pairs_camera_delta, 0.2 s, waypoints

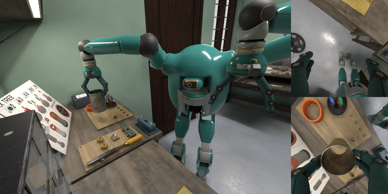R -263 -19 730, 8 92 37, 100 -7 -4, 69, tips 0 -47 146, 12 39 147, -12 39 147. L 288 17 418, 8 92 38, -91 -9 40, 126, tips 0 75 145, 12 -74 147, -12 -74 147. Base. Camera 415, -8 -92 -38

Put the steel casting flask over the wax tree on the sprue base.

R: position x=-2 y=-44 z=+18 rotation rx=-0.8 ry=-11.8 rz=-5.0 grip=-15 thumb thumb_x=+0 thumb_y=+18 thumb_z=-2 index index_x=+0 index_y=-15 index_z=-2 middle middle_x=+0 middle_y=-15 middle_z=-2 | L: position x=+0 y=+0 z=+0
